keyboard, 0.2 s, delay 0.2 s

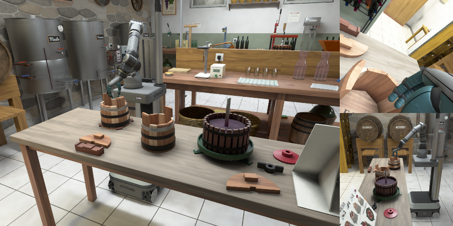R -313 350 1182, 0 100 0, -88 0 -47, 19, tips 13 24 105, 18 56 106, 3 56 106. Base. Camera 514, 0 36 93, 100 0 0

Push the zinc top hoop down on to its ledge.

> a17 f8 s9 e2
